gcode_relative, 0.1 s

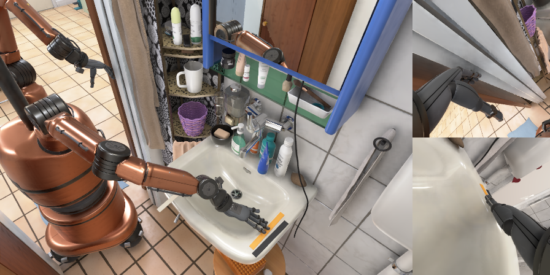R 335 -820 795, 7 -17 -98, 42 -89 19, 25, tips 46 87 63, 22 119 83, 4 130 85, -15 121 83. L 296 -24 1031, 0 0 -100, -100 0 0, 81, tips 13 10 103, 18 -89 104, 3 -89 105, -11 -90 102. Camera -77 -1059 1680, 49 51 -71, 71 -70 0

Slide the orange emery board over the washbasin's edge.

T1 G91 G1 X-7.8 Y0.8 Z-0.6 A0.0 B0.0 C0.0 S23.6
